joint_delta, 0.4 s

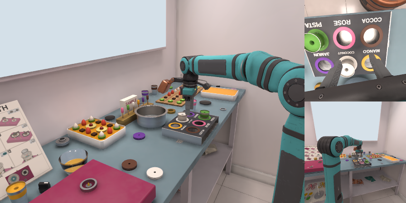R joints 21 -3 100 -1 82 -45, 588 -210 124, 0 -1 -100, -40 92 -1, 64. Base. Camera -16 603 524, 69 -64 -33, -68 -73 -2

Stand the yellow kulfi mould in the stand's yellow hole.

R380477524508498538518
